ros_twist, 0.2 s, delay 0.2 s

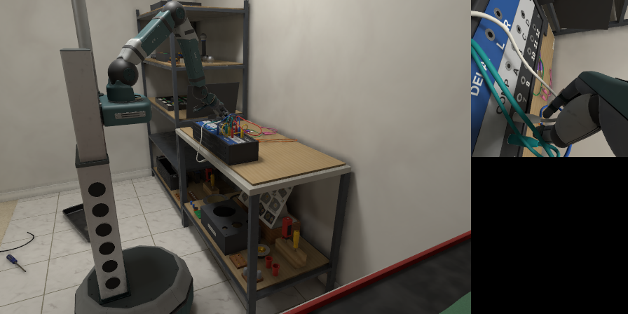R 578 150 945, 53 -31 -79, 56 82 5, 7, tips 15 31 125, 16 63 125, 7 44 74. Base. Camera -73 -1338 1339, 40 85 -35, 91 -42 0

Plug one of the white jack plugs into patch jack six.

twist: {linear: {x: -0.049, y: 0.020, z: 0.141}, angular: {x: 0.01, y: 0.02, z: 0.09}}
gripper: {position: 0.014}
thumb: {thumb_x: 0.002, thumb_y: -0.006, thumb_z: -0.002}
index: {index_x: 0.000, index_y: 0.000, index_z: 0.000}
middle: {middle_x: 0.000, middle_y: 0.000, middle_z: 0.000}
cmd_vel: {linear: {x: 0.000, y: 0.000}, angular: {z: 0.00}}
